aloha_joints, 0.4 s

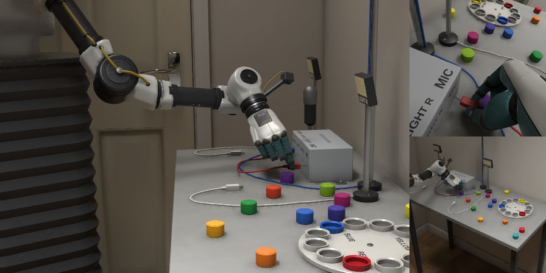R joints 17 29 62 -16 -75 121, 438 -608 862, 36 -19 -92, -46 -89 0, 2, tips 17 34 125, 16 57 126, 6 45 63, -10 43 56, -22 42 51. Torso joints 436. Base. Camera -394 -1654 1202, 49 85 -20, 86 -51 -3
[0.295, 0.508, 1.085, -0.272, -1.306, 2.115, 0.02, 0.017, 0.034, 0.125, 0.016, 0.057, 0.126, 0.006, 0.045, 0.063, -0.010, 0.043, 0.056, -0.022, 0.042, 0.051, 0.436, 0.000, 0.000, 0.000]

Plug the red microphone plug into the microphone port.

[0.349, 0.494, 1.011, -0.299, -1.291, 2.124, 0.00, 0.018, 0.045, 0.122, 0.018, 0.047, 0.123, 0.006, 0.045, 0.063, -0.011, 0.043, 0.056, -0.021, 0.041, 0.051, 0.436, 0.000, 0.000, 0.000]
